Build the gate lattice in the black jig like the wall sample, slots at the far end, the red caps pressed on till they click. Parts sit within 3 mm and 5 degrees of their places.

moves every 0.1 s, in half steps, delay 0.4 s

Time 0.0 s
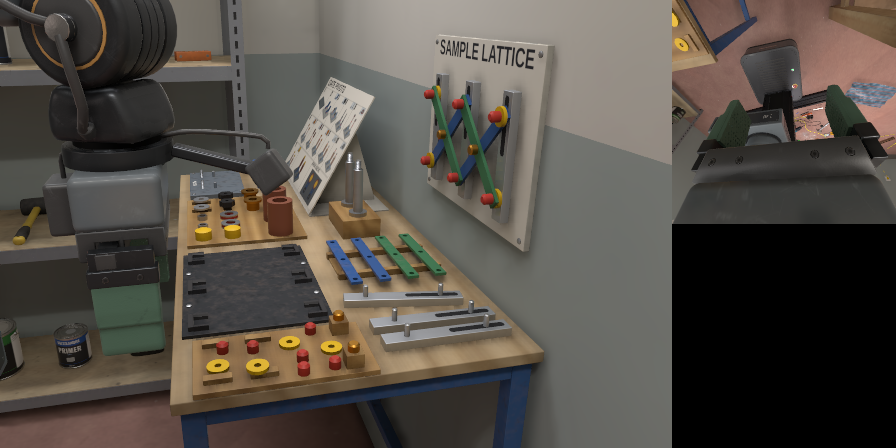C520 R460553349500600500523500403094e382474364

hold
B500500502
B500500508
B500500516
B500500524
B500500531
R500500502 B500500538
B500500545
B500500551
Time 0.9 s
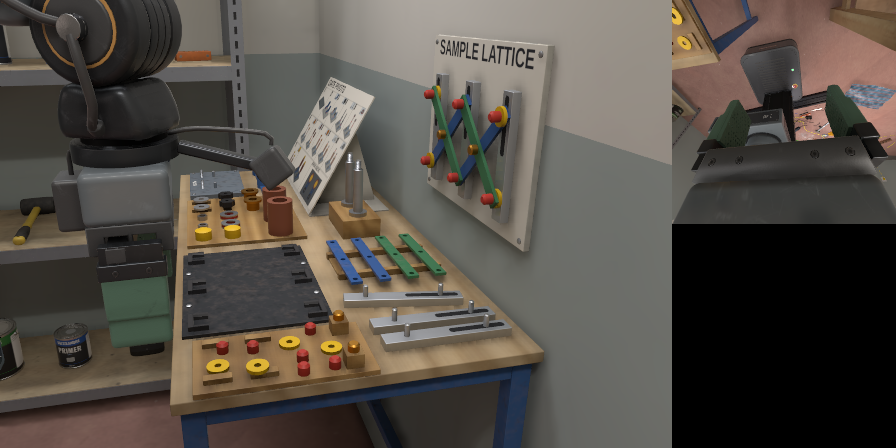C520 R460553353500600500527500404094e382474365

B500500556
B500500561
B500500566
B500500571
B500500574
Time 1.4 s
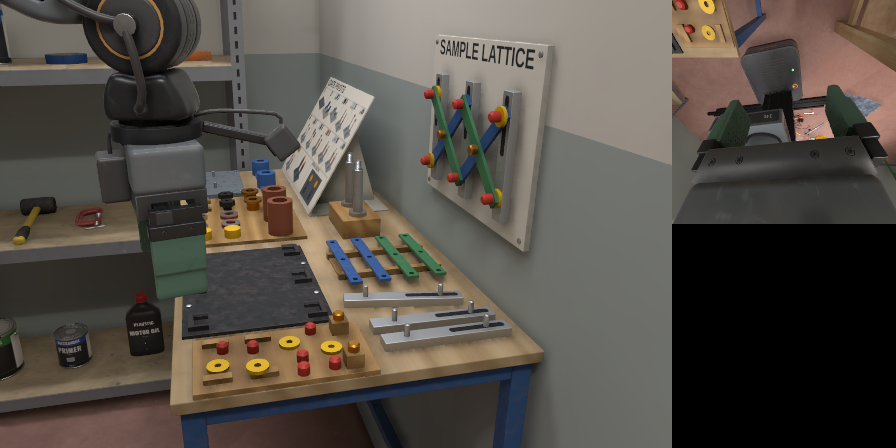C520 R460553371500600500542500409094e381474369

R500500502 B500500577
B500500579
B500500581
B500500582
B500500583
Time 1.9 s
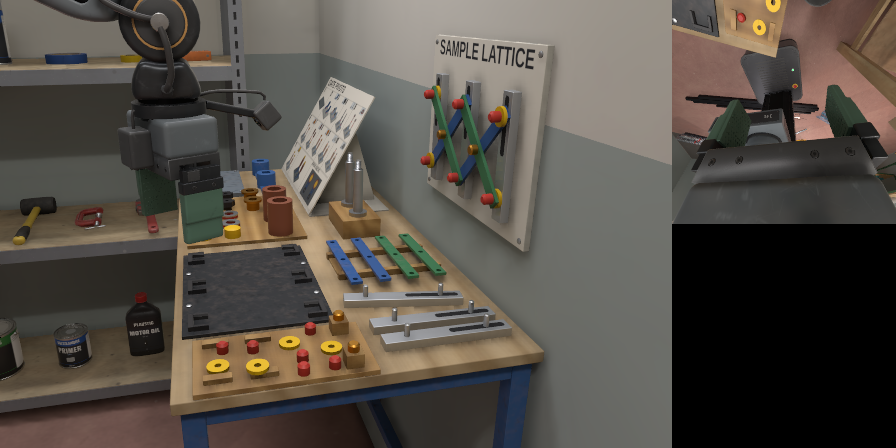C520 R454553399500600500565500424094e379474376

B500500582
B500500580
B500500578
B500500575
B500500572
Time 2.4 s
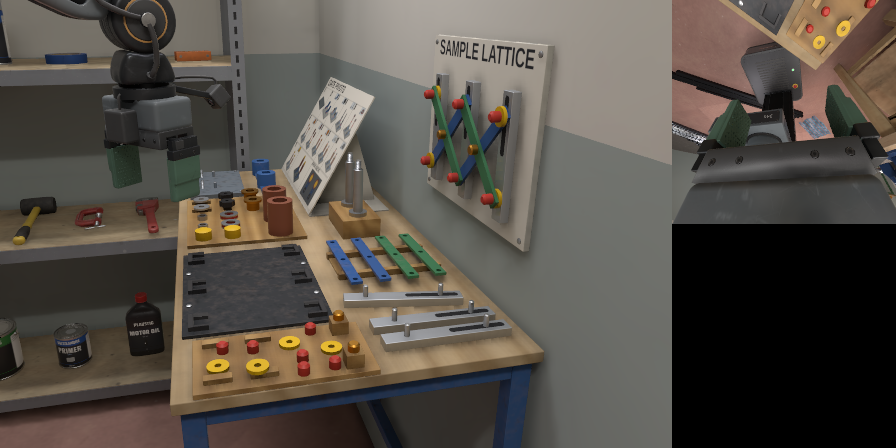C520 R438553429500600500585500448094e374474383

B500500567
B500500563
B500500557
B500500552
R502500500 B500500545
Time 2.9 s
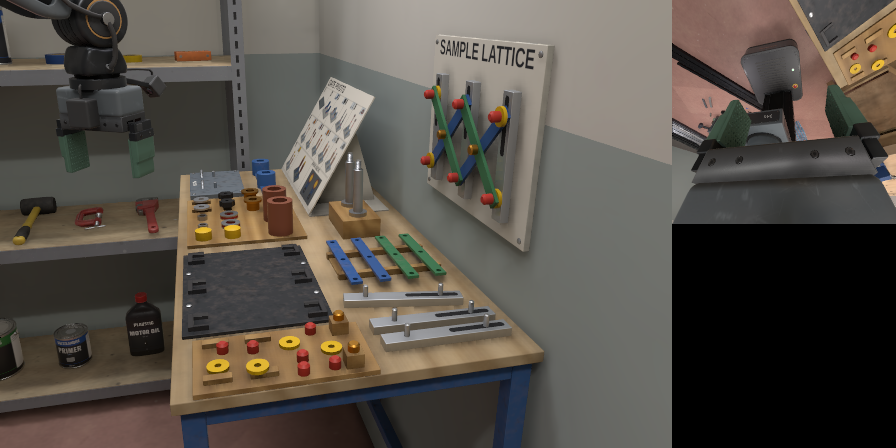C520 R415553450500600500597500475094e367474388

B500500539
B500500531
B500500525
R502500498 B500500517
B500500510
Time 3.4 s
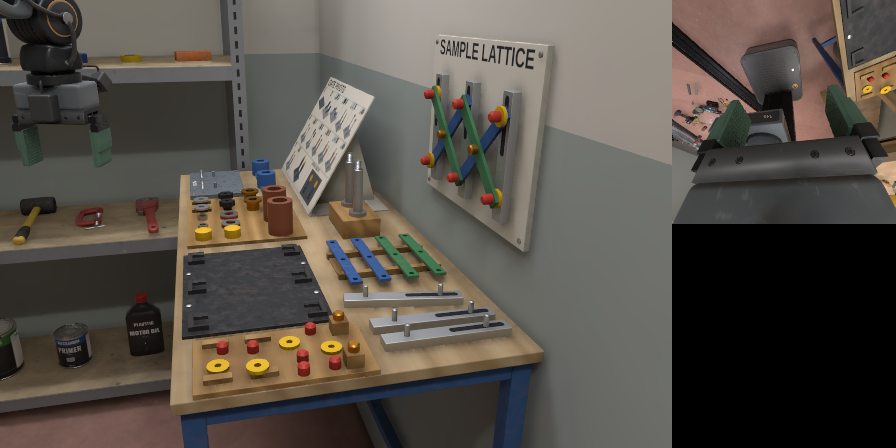C520 R397553461500600500600500495094e361474390

B502500503
B508500500
B519500499
B531500500
B541500501
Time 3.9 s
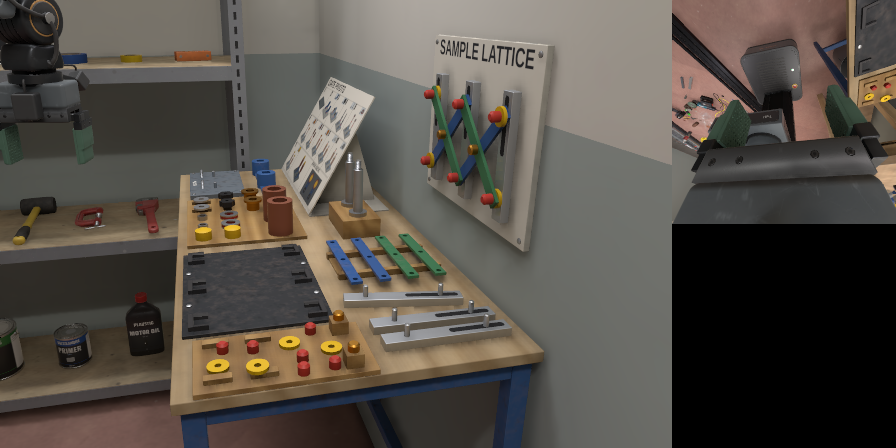C520 R390553463500600500600500502094e359474391

B549500502
B555500502
B560500502
B563500502
B565500502
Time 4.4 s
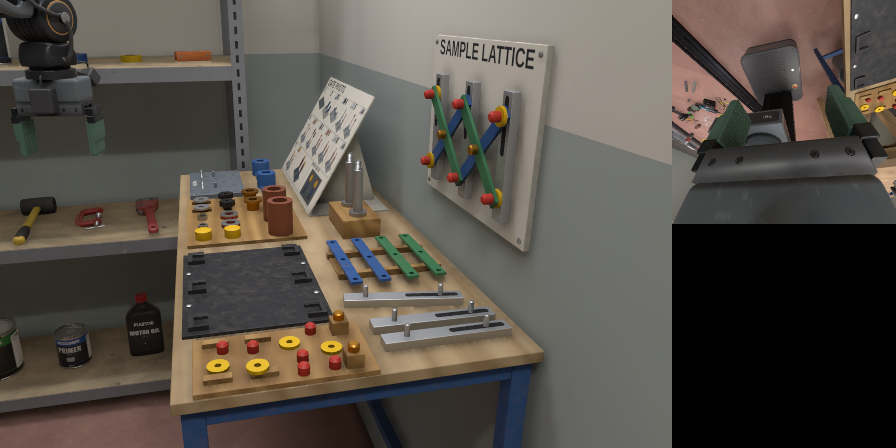C520 R389553479500600500600500502094e359474403

B563500502
B560500502
B554500502
B547500502
B539500502
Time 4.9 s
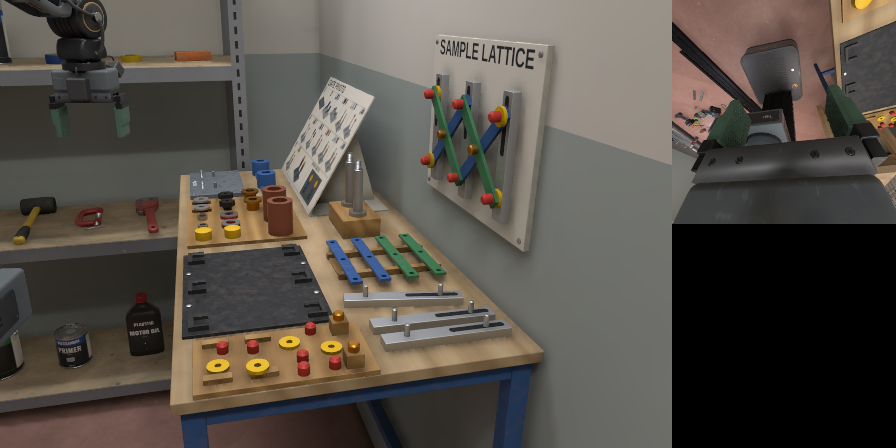C520 R388553514500600500600500503094e357474437

B529500501
B518500500
B507500500
B501500496
B500500489
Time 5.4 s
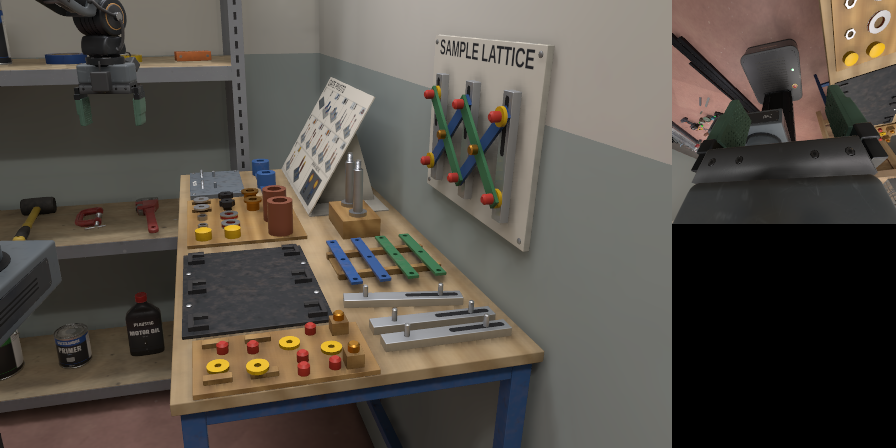C520 R386553541500600500600500503094e356474466

B501500480
B502500472
B503500465
R502500500 B504500458
B504500452
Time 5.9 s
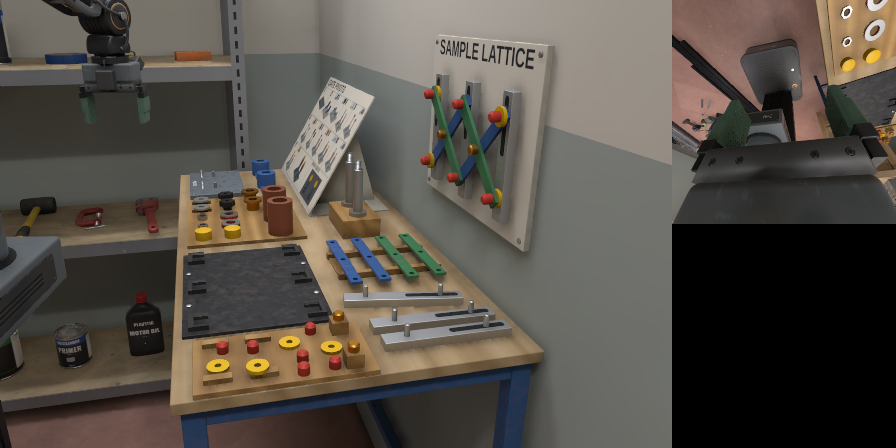C520 R388553543500600500600500502094e356474470

B504500447
B505500442
B505500436
R500500500 B505500431
B506500427
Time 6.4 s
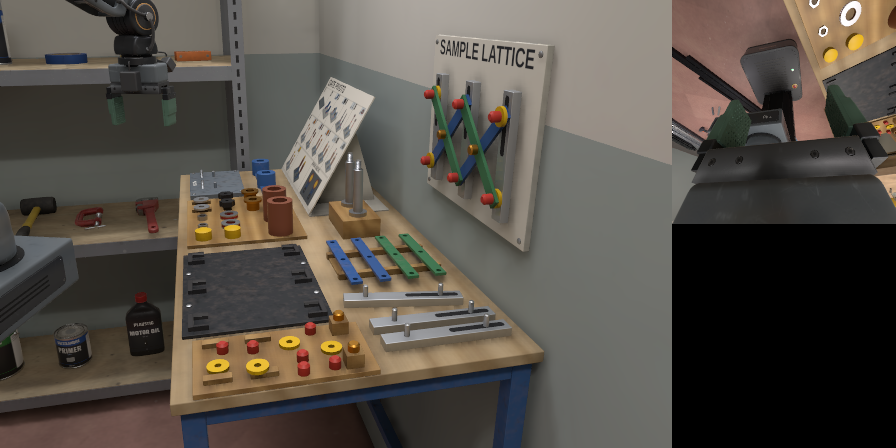C520 R403553538500600500599500486094e360474471

R500500498 B507500424
R502500500 B507500421
B506500419
B506500418
B507500418
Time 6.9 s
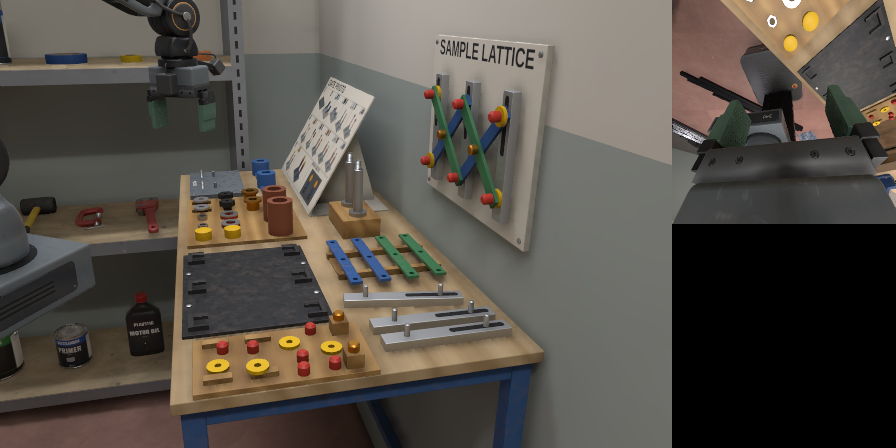C520 R426553524500600500592500461094e367474471

B507500418
B507500419
B507500421
B506500423
B506500426
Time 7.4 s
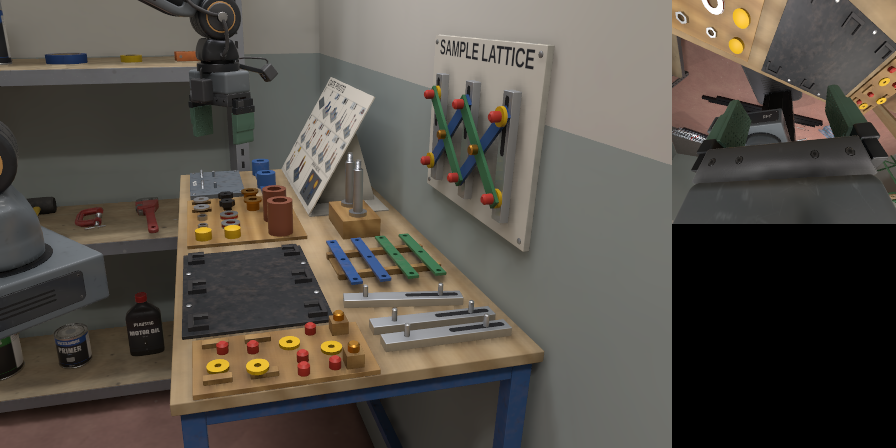C520 R448553501500600500576500435094e376474468

B506500431
B506500436
B505500441
B504500447
B504500453
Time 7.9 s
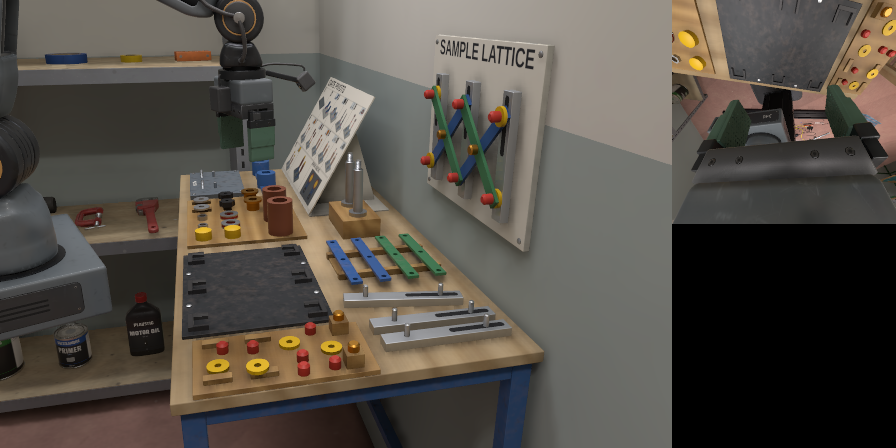C520 R461553474500600500553500415094e383474463

B504500460
R500500502 B503500467
B502500475
B502500482
R500500502 B501500490
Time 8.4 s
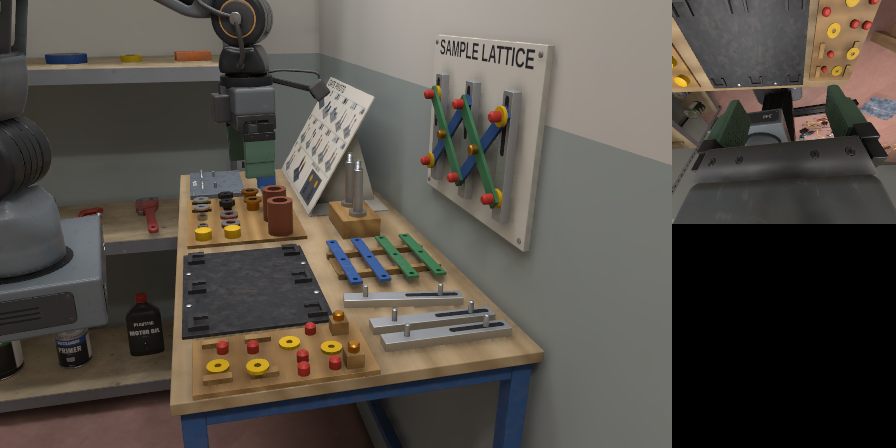C520 R466553453500600500535500406094e387474459

hold
R500500500
hold
hold
hold
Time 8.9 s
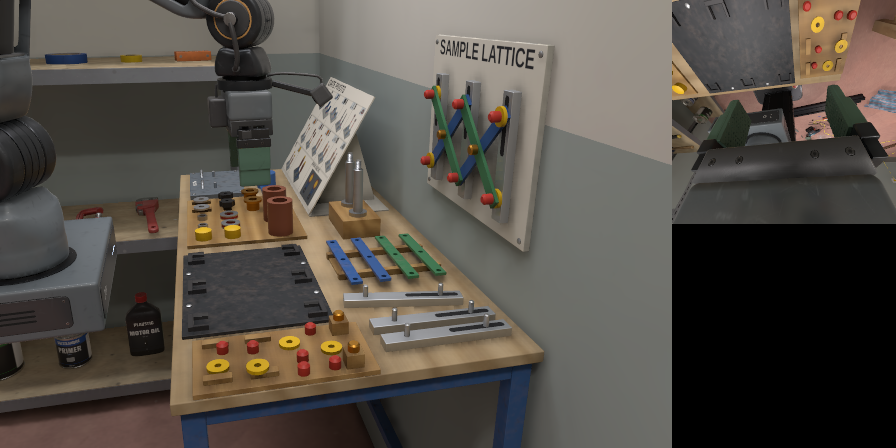C520 R466553445500600500527500404094e388474457

R519516505500502500460
R540532513500504500460
R558546518500504500460
R565554521500506500500
R571560522500508500460
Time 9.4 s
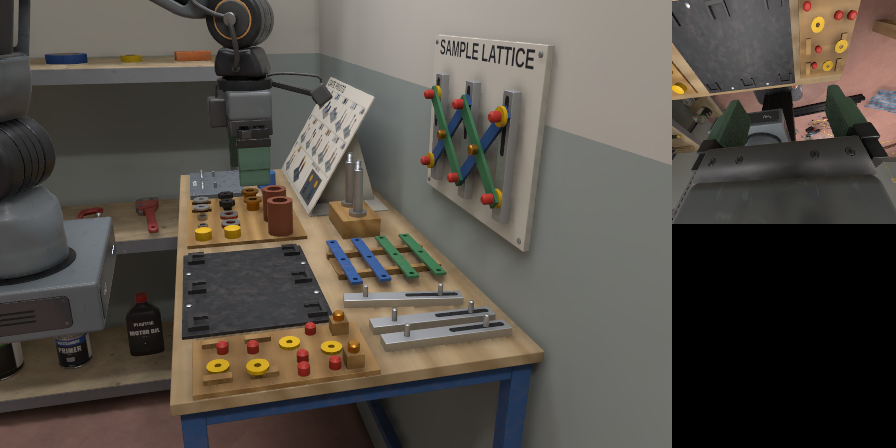C520 R467553445500600500527500404094e388474457

R573560522500510498460
R571558522500510498466
R571558522500510498500
R573560522500510498500
R573560522500510500500
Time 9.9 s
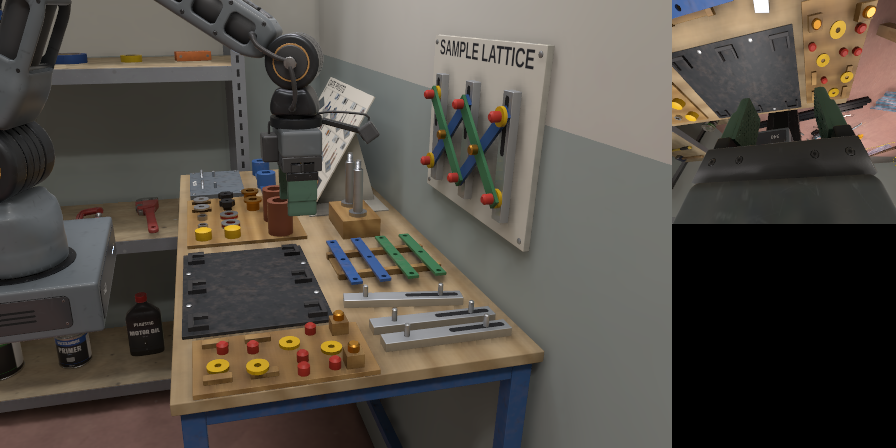C520 R484567451499600500522500402063e406479456

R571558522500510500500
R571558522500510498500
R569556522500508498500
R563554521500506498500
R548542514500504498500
